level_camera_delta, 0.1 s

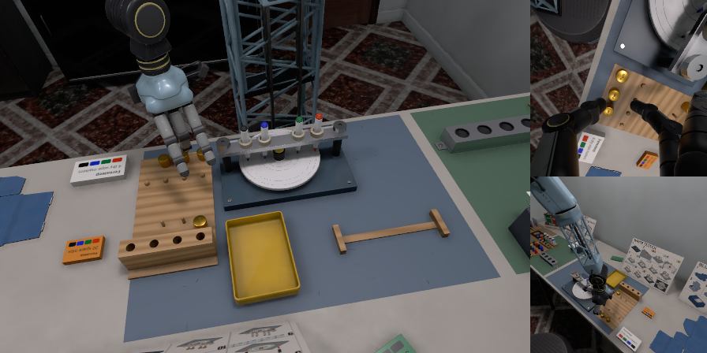R -227 535 576, 2 100 -4, 48 -4 -87, 39, tips 0 -32 176, 30 122 160, 0 30 179, -30 124 157. Base. Camera 620, -4 77 64, 100 6 0

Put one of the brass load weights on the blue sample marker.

R491522502500501499501t500500500i500504496m500500500r500500500
